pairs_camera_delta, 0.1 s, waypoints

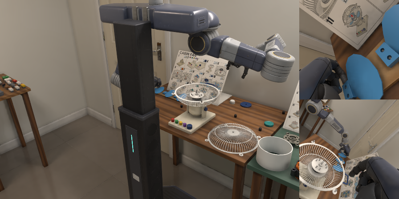R 435 -140 1361, -14 78 62, -68 -53 51, 51, tips 15 2 124, 15 92 126, 6 43 74, -10 40 66, -22 39 60. L 37 -67 1973, -15 78 61, -69 35 -63, 17, tips 17 -24 106, 17 -68 107, 7 -44 71, -10 -40 64, -21 -39 57. Base. Camera 811, -6 -90 -44

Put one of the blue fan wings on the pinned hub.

R: position x=+0 y=+0 z=+0 rotation rx=-0.2 ry=+0.2 rz=+0.2 grip=+1 thumb thumb_x=+0 thumb_y=-1 thumb_z=+1 index index_x=+0 index_y=+0 index_z=+0 middle middle_x=+0 middle_y=+0 middle_z=+0 ring ring_x=+0 ring_y=+0 ring_z=+0 little little_x=+1 little_y=+0 little_z=-1 | L: grip=-15 thumb thumb_x=+0 thumb_y=-7 thumb_z=-2 index index_x=+2 index_y=+8 index_z=-3 middle middle_x=+0 middle_y=+0 middle_z=-3 ring ring_x=+0 ring_y=+0 ring_z=-3 little little_x=+1 little_y=+0 little_z=-2 | base forward=+1 left=+0 turn_left=+0.0
